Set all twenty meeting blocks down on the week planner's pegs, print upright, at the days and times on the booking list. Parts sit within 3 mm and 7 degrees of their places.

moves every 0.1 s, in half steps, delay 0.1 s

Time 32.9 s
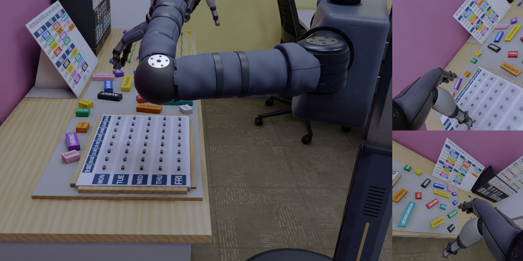C528 R508591633500600500406500535096t515488623i521606624m504606625r487607622l472604602e609526636 L466599531500600500594500466096t515512623i521394624m504394625r487393622l472396602e485575445

hold
Rm500498500
Ri498500500m500481499r500489501l500498501
Ri496500500m500456485r500458494l502476507
Ri495500500m502446462r502437467l506446496
Rm502461457r503451448l507440468
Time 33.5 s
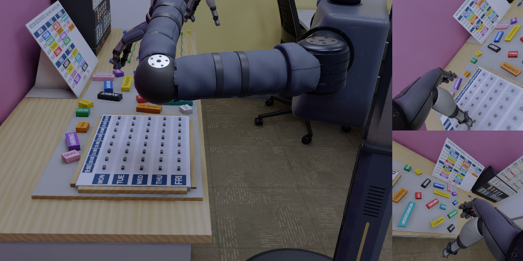C528 R508591633500600500406500535085t515488623i518605624m504570616r487575619l473587608e609526636 L466599531500600500594500465096t515512623i521394624m504394625r487393622l472396602e485575445

Ri498500500m502484471l505464455
Rl501490466
Rm500499494l500501485
Rm500500495r500500498l500501496
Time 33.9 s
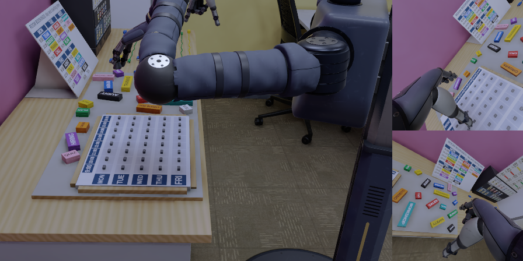C528 R508591633500600500406500535072t515488623i515605624m506544579r490539571l479538564e609526636 L466599531500600500594500465096t515512623i521394624m504394625r487393622l472396602e485575445

Rr500501496l500501497 B500500503
Rr500501496 B502500511
Rr500500498 B503500522
R496500497r500500499 B505500533
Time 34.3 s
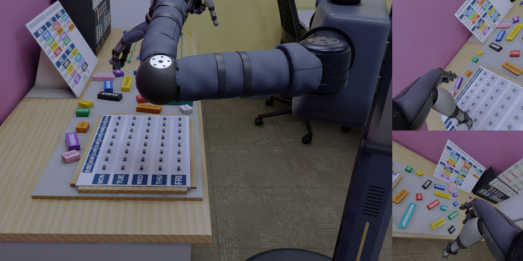C528 R505590632500600500405500533072t515488623i515606624m506544574r490540567l478539560e607526636 L465598528500600500595500468096t515512623i521394624m504394625r487393622l472396602e485575443

L498502496 B506500542
L498500496 B508500551
R499500498 B509500559
L501500497 B509501566
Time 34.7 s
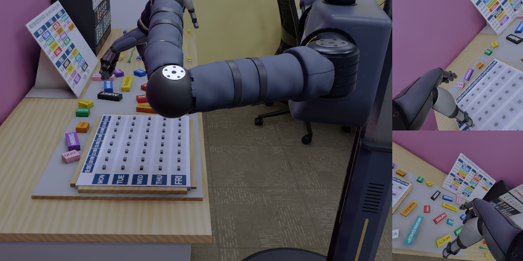C528 R486590618500600500402500519072t515488623i515606624m506544574r490540566l478539559e589526637 L461599509500600500598500481096t515512623i521394624m504394625r487393622l472396602e492575430

R498500496 B510501571
L500500496 B511501574
B512501576
R500500500 B512501577
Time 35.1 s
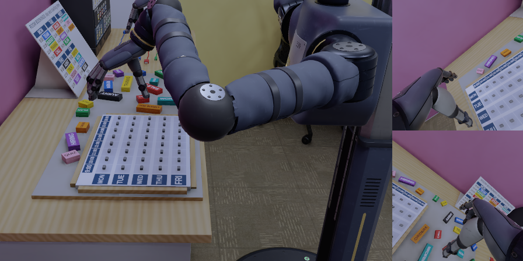C528 R460591590500600500400500497072t515488623i515606624m506544574r490540566l478539559e557525632 L459599479500600500600500503096t515512623i521394624m504394625r487393622l472396602e507575409

B511501577
B511501575
B510501571
B510501565
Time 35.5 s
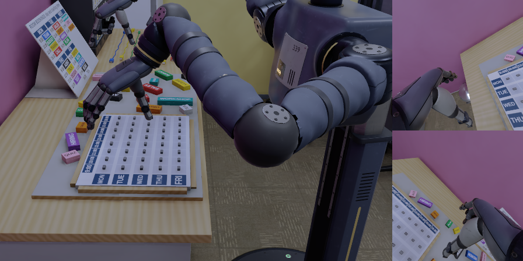C528 R440591556500600500403500474072t515488623i515606624m506544574r490540566l478539559e524525619 L465599448500600500596500526096t515512623i521394624m504394625r487393622l472396602e528575391

B509501559
B508501552
L499498503 B506501543
R502498504 B505500533
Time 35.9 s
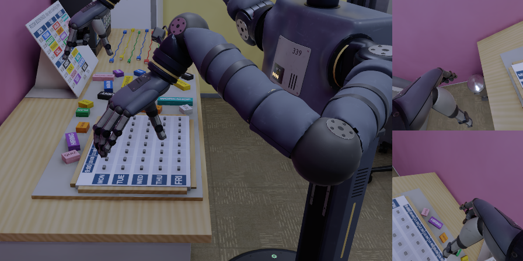C528 R430591528500600500410500457072t515488623i515606624m506544574r490540566l478539559e501525604 L474599426500600500590500543096t515512623i521394624m504394625r487393622l472396602e547575380

L502498504 B503500523
L500500504 B502500513
R500500504
hold
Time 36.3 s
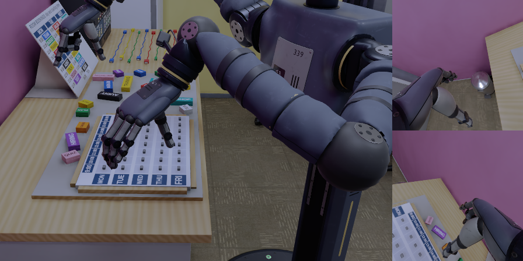C528 R428590518500600500412500452072t515488623i515606624m506544574r490540566l478539559e493526597 L478599419500600500588500548096t515512623i521394624m504394625r487393622l472396602e555575377

R501500502
hold
hold
hold
R496520502t500507502i500493502 L514498488
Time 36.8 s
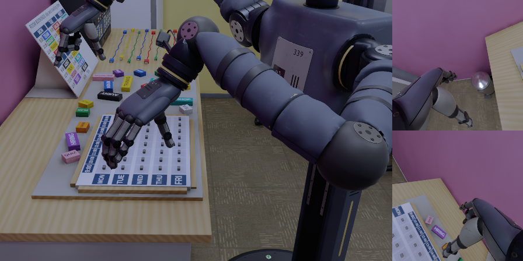C528 R428591519500600500412500452072t515488623i515606624m506544574r490540566l478539559e493526597 L478599419500600500588500548096t515512623i521394624m504394625r487393622l472396602e555575377

R491544505500502500500t500512502i500489502 L532494475
R488576506500506500500t500511501i500488501 L557492453
R482602509500508500500t500510500i500489500 L579488435
R480612510500508500500t500508499i500490499 L601486417
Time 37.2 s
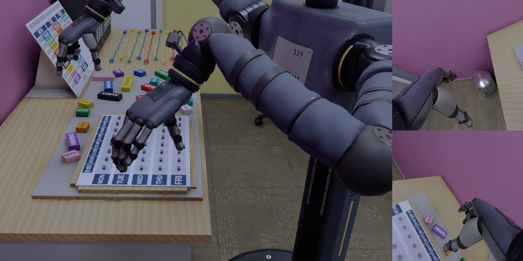C528 R426600520500600500411500454055t515499625i515594626m506544574r490540566l478539559e490528596 L485598414500600500588500548096t515512623i521394624m504394625r487393622l472396602e563575373

R479608511500508500500t500510500i500489500 L615482408
R479604511499508503500t500511500i500490500 L620482405e669486488
R479600511499508503500t500510500i500495500 L618482406
R479590511500508500500t500503500i500497500 L607482414
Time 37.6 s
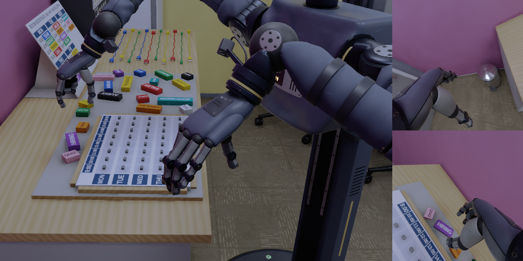C528 R422625522500600500409500459037t515510625i515580625m506544574r490540566l478539559e481535591 L509594393500600500588500548096t515512623i521394624m504394625r487393622l472396602e596574367

R479580511500508500500t500502500 L589486428
R482562509499506503500i500497500 L563490448
R486542507499504503500t500509499i500489499m500500498r500501498l501500499 L539494467
R493520504t500503500i500497500m501500500r500501500l501500500 L519496484
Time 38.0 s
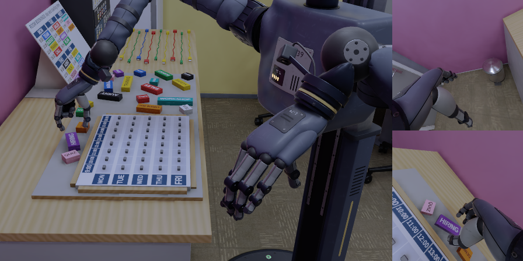C528 R418642524500600500407500464030t515515625i515577625m506544574r490540566l478539559e474546588 L528591377500600500588500548096t515512623i521394624m504394625r487393622l472396602e624571372

Rt500499500i500503500m500500501r500500501
Rl500500501
hold
hold
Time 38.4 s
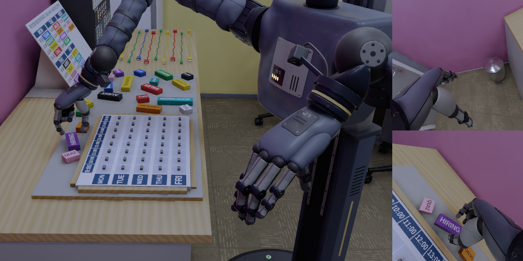C528 R417645525500600500406500465027t515517625i515576625m506544574r490540566l479539559e473548588 L531591375500600500588500548096t515512623i521394624m504394625r487393622l472396602e627570373

hold
R499516498
R497534495
R497536495
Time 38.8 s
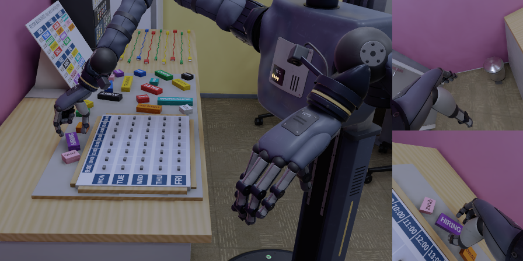C528 R417647524500600500406500465029t515517625i515577625m506544574r490540566l479539560e472548588 L531591375500600500588500548096t515512623i521394624m504394625r487393622l472396602e626570373

R499528498
hold
R501502502
hold
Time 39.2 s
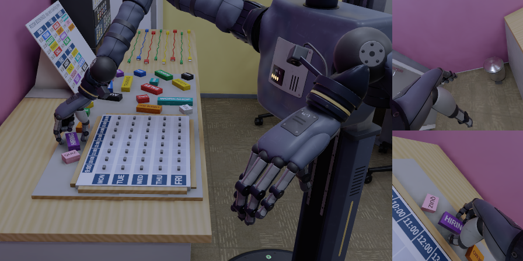C528 R416652524500600500406500465029t515517625i515577625m506544574r490540566l479539560e470552586 L530591375500600500588500548096t515512623i521394624m504394625r487393622l472396602e626570373

hold
Rt500506500i500496500
Rt500513500i500488500
hold
Rt500504499i500497499m500500499r500500499
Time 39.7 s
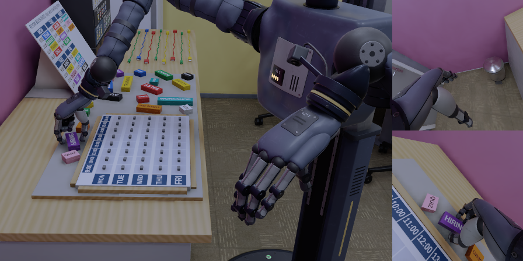C528 R416652524500600500406500465020t515522625i515572625m506544574r490540566l479539560e470552586 L530591375500600500588500548096t515512623i521394624m504394625r487393622l472396602e626570373

Rt501508498i501493498m500500497r500500497l500500498
Rt501513496i501488496
R500496500i501487497m500500497r500500497l501500497
R500476500t501513497i502487497m500500497r500500497
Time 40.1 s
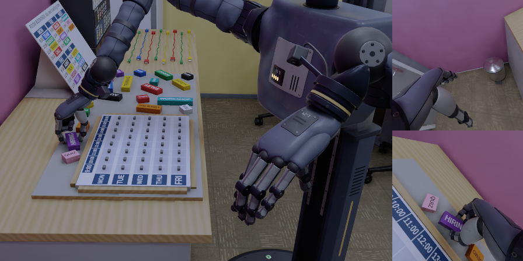C528 R416652524500600500406500465015t515526624i515569625m506544572r490540564l479539558e471552586 L530591375500600500588500548096t515512623i521394624m504394625r487393622l472396602e626570373

R503454501i502487497m500500497r500500497l501501497
R515450508500504500500m500500497r500500497
R534458519500508500500m500500497r500500497l500500498
R560472535500514500500m500500497r500500497l500500498 L501500502
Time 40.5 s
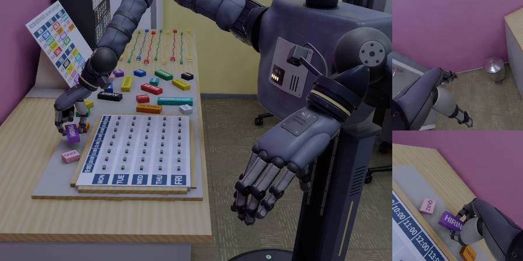C528 R418644524500600500406500466015t515527624i516568625m506544568r490540561l479540555e473548589 L530591375500600500588500548096t515512623i521394624m504394625r487393622l472396602e626570373

R581484549501520497500
R592492552501522497500m500500497r499501498l500501498
R590498549500522500500
R568502537500518500500e548550559
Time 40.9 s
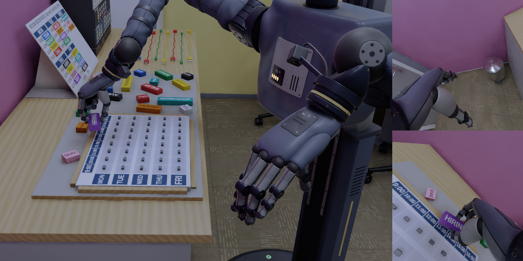C528 R434640534500600500402500479015t515527624i515568625m506544565r490540558l479540553e484552605 L530591376500600500588500548096t515512623i521394624m504394625r487393622l472396602e626570373

R547504526502512499500m500501499r500502499l500501499e535546538
R536504522502508499500e533544530
R534504519502508499500e524518521
R536502518500508500500e513474507
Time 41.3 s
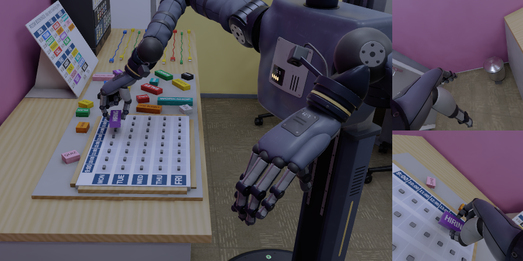C528 R446640540500600500401500490015t515527624i515568625m506545563r490542556l478542551e494564616 L530591375500600500588499548096t515512623i521394624m504394625r487393622l472396602e626570373

R540506522502510499500
R541508524502510499500
R529508517
R511502508500504500500
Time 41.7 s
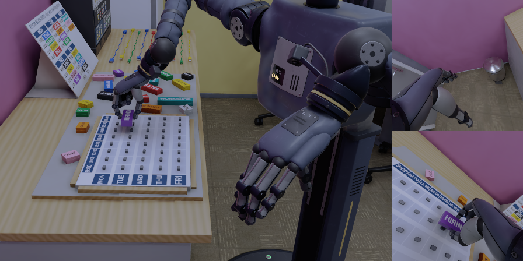C528 R455642544500600500400500497015t515527624i515568625m506545563r490542556l478542551e496557616 L531591375500600500588500548096t515512623i521394624m504394625r487393622l472396602e627570373

R501500502499502498500
hold
hold
R503506501
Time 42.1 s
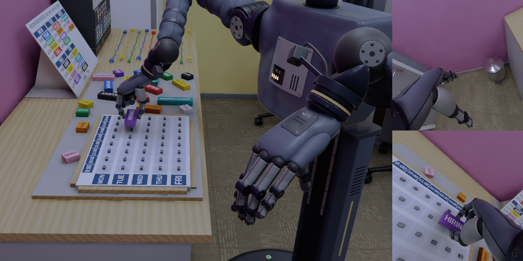C528 R456642545500600500400500498015t515527624i515568625m506545563r490542556l478542551e497555616 L530591375500600500588500548096t515512623i521394624m504394625r487393622l472396602e627570373

R504514500
R503522501
R501526502
R500524500
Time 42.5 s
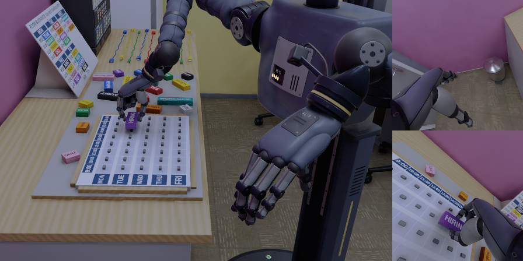C528 R457645545500600500400500498015t515527624i515568625m506545563r490542556l478542551e496559616 L531591375500600500588500548096t515512623i521394624m504394625r487393622l472396602e627570373

R500516500
R500508500
hold
hold
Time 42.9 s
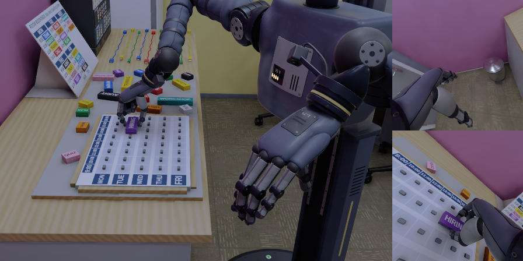C528 R457649545500600500400500498015t515527624i515568625m506545563r490542556l478542551e497564617 L530591375500600500588500548096t515512623i521394624m504394625r487393622l472396602e627570373

R500502500t500510498i501490498
Rt500503499i500497499
Rt500499500i500501500
R500498500t500498500i500502500
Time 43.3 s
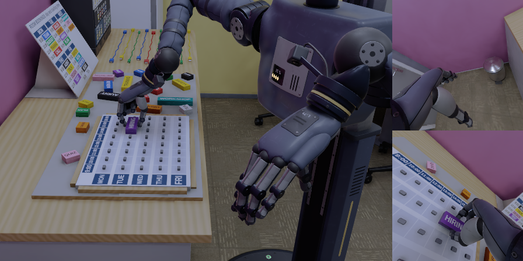C528 R457649545500600500400500498016t515526624i515569625m506545563r490542556l478542551e497565617 L531591375500600500588500548096t515512623i521394624m504394625r487393622l472396602e627570373

R500492500t500497500i500503500
R500484500t500496500i500504500
R502474499t500493500i500506500m500499505r500500503l501498502
R502470504i500504500m500498507r500499504l501497503
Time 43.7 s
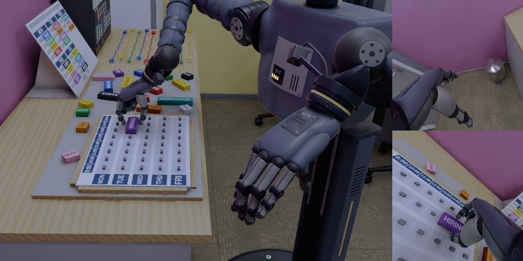C528 R457646545500600500400500498022t515522624i515573625m506545563r490542556l478542551e496562617 L530591375500600500588500548096t515512623i521394624m504394625r487393622l472396602e627570373

R502474521m500498507r500498507l500498505
R503482546m500500506e520392478
R505488585500502500500m500501504r500501503l500500502e543376474
R506492618500504500500m500501503r500500502l501500502e565390483
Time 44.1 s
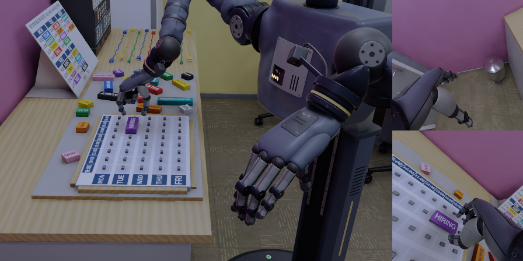C528 R457642552500600500400500498027t515517624i515576625m506543572r490540563l478539556e498545614 L530591375500600500588500548096t515512623i521394624m504394625r487393622l472396602e627570373

R507494633500504500500r500500502e577422497
R511498636500504500500l500500502e578454508
R511500636500504500500
R510502634502504499500l500500501
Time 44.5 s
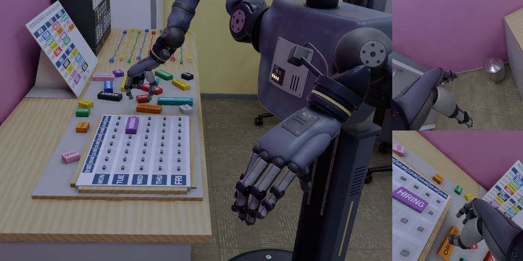C528 R459640582499600499400499501028t515517624i515576625m506543574r490541565l479539558e515527612 L531591375500600500588500548096t515512623i521394624m504394625r487393622l472396602e626570373

R510502634502504499500
R510500634502504499500
R511500631502504499500
R509502632502504499500
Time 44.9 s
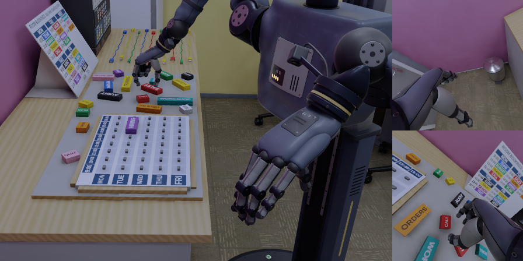C528 R462640611500600500400500504028t515517624i515576625m506543574r490541566l478539559e531528617 L531591375500600500588500548096t515512623i521394624m504394625r487393622l472396602e626570373

R509506632500506500500
R508512626
R507520602
R505520572502502499500
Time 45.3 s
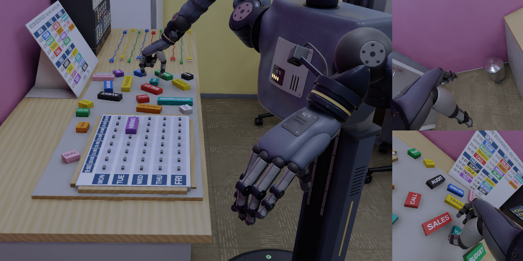C528 R464643639500600499400500507028t515517624i515576625m506543574r490541566l478539559e540536623 L531591375500600500588500548096t515512623i521394624m504394625r487393622l472396602e626570373

R500512536
hold
hold
hold
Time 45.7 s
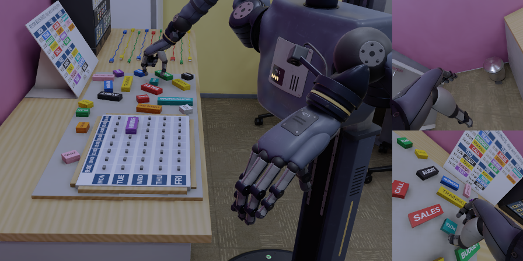C528 R465645646500600500400500507028t515517624i515576625m506543574r490541566l478539559e541541625 L530591375500600500588500548096t515512623i521394624m504394625r487393622l472396602e627570373

R500516500
R500534500500502500500
R499536498
R500528500
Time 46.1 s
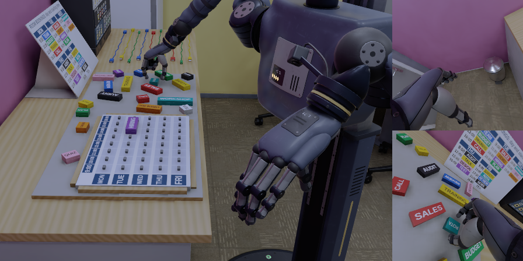C528 R465650646500600500400500508028t515517624i515576625m506543574r490541566l478539559e540544626 L531591375500600500588500548096t515512623i521394624m504394625r487393622l472396602e626570373

R500514500
hold
hold
Rt500504500i500497500
Rt500512500i500489500
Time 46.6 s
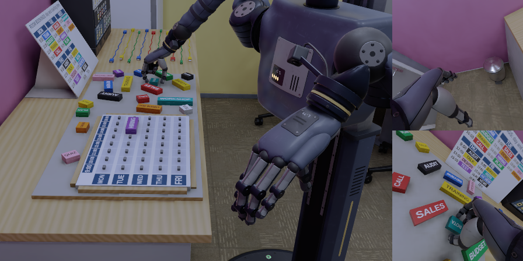C528 R465652646500600500400500508028t515517624i515576625m506543574r490541566l478539559e540547627 L531591375500600500588500548096t515512623i521394624m504394625r487393622l472396602e626570373

Ri500489500
Rt500502500i500498500
Rt501506499i501495499m500500498r500500499l500500499
Rt501511497i502489497m500500497r500500497l501500497
R500496500t501513497i501487497m500500497
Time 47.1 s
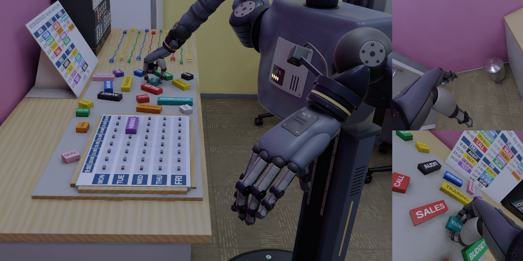C528 R465652646500600500400500508017t515525624i515569625m506544574r490541565l478539559e540546627 L531591375500600500588500548096t515512623i521394624m504394625r487393622l472396602e626570373

R500476500t501514497i501486497m500500497r500500497l501501497
R501456497500498500500t501513497m500500497r500500497
R505462479500486500500m500500497l500501498e521476492
R510478454500468500500m500500497r500500497l500500498
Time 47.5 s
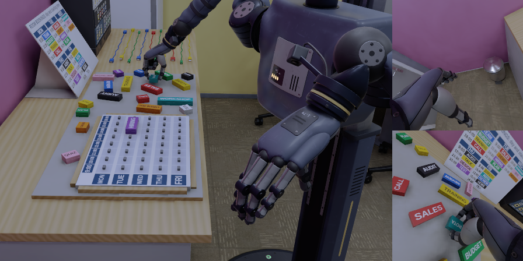C528 R465647646500600500400500508015t515526624i515568625m506544569r490541561l479540555e540542625 L530591376500600500588500548096t515512623i521394624m504394625r487393622l472396602e626570373

R517490419500444500500
R525496391500424500500m500500497r500501497l500501498
R528498378498416501500
R528498374497414499500e504514504
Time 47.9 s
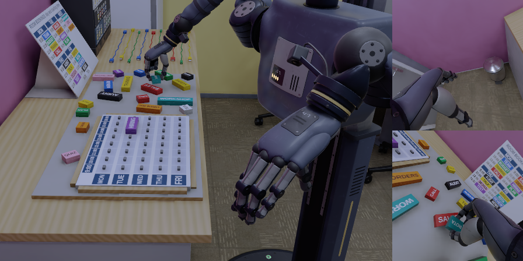C528 R468644629500600501405500468015t515526624i515568625m507544566r490541558l479540553e547542625 L531591376500600500588500548096t515512623i521394624m504394625r487393622l472396602e626570373

R528500374499414498500m500501498r499501498l500501499e487510505
R528500374499414498500e473508505
R529490375499414498500e461504502
R529480375499414498500e453502499
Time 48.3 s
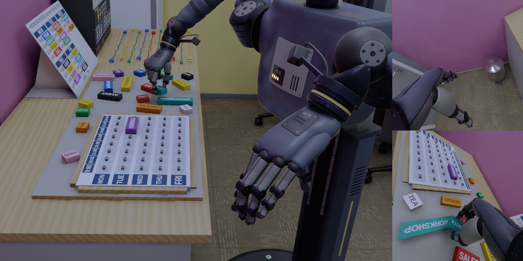C528 R474644601500600501444500417015t515526624i515568625m507545563r490542556l478542551e545544626 L531591375500600500588500548096t515512623i521394624m504394625r487393622l472396602e626570373

R528482374497414499500
R528490374497414499500
R528496374499414498500
R529498375499416498500e398558493
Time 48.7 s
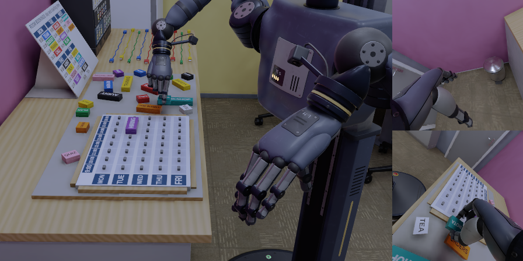C528 R480640574500600500507500400015t515526624i515568625m507545563r490542556l478542551e531546626 L531591375500600500588500548096t515512623i521394624m504394625r487393622l472396602e626570373

R529500375499416498500e391584488
R527500376498416501500
R528500378498418501500
R526500379499420498500
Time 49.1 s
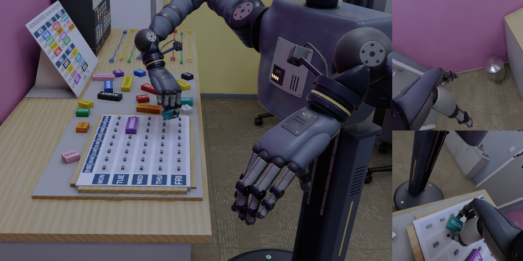C528 R486640546500600500567500425015t515526624i515568625m507545563r490542556l478542551e507564623 L531591376500600500588500548096t515512623i521394624m504394625r487393622l472396602e626570373

R528502378499418498500e368626376
R526506379500418500500e377598347
R523508399501432502500e411572357
R519510427500452500500e448548389
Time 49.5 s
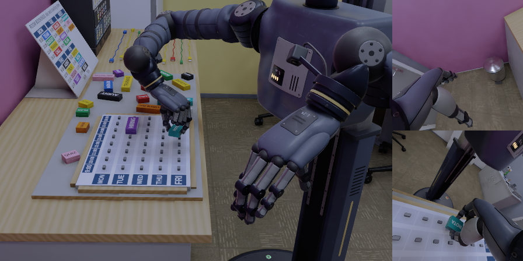C528 R491641519500600500598500479015t515526624i515568625m507545563r490542556l478542551e478590598 L530591376500600500588500548096t515512623i521394624m504394625r487393622l472396602e626570373

R512506462500474500500
R504502491498492501500
R501500502
Rt500513496r500501500
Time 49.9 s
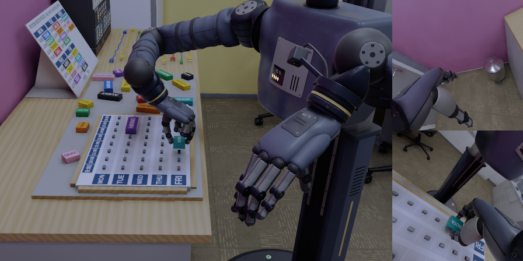C528 R493642509500600500600500502015t515526624i515568625m507545563r490542556l478542551e471597582 L531591375500600500588500548096t515512623i521394624m504394625r487393622l472396602e626570373

hold
R499506498500498496500
R500514500501496493500
R500520500502498495500
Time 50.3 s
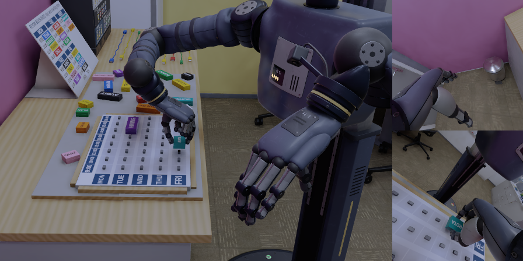C528 R493643509501600500600499503015t514526624i515568625m507545563r490543556l478542551e471597583 L531591375500600500588500548096t515512623i521394624m504394625r487393622l472396602e627570373

R500524500
R500524500
R500518500
R500508500
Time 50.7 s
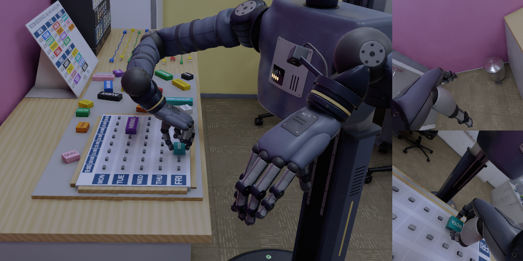C528 R493648509503600501600497503015t514526624i515568625m507545563r490543556l478542551e471599582 L530591375500600500588500548096t515512623i521394624m504394625r487393622l472396602e627570373

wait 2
R501502502t500507498i501492498
Rt500501500i500499500
R500502500t500499500i500501500
R500500500t500498500i500503500
R500492500t500497500i500504500
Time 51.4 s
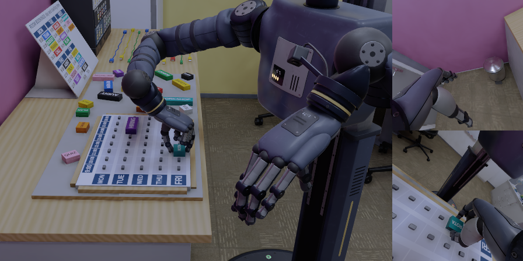C528 R493649509503600500600497503017t514525624i514569625m507545563r490543556l478542551e471600582 L531591375500600500588500548096t515512623i521394624m504394625r487393622l472396602e627570373

R500484500t500493500i500507500m500499502r500499502l500499501
R500474500t501494500m500499506r500497503l500498504
R500470504500498500500m500498507r500497504l501497504
R500474522500490500500m500500506r500499506l501499505
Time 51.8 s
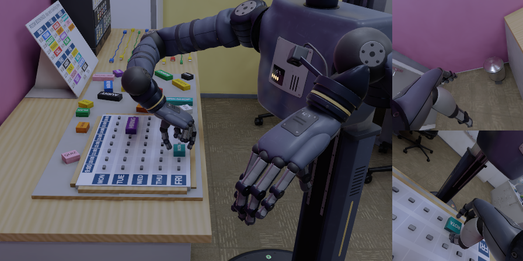C528 R493646509503600500600497503026t514519624i514576625m507544566r490541558l478541553e471598582 L531591375500600500588500548096t515512623i521394624m504394625r487393622l472396602e626570373

R502480548500478500500m500500505
R501488585500462500500t500499501r500500502l500501503
R495494615500448500500m500500502r500500502l500500502
R489498624501442502500r500500502
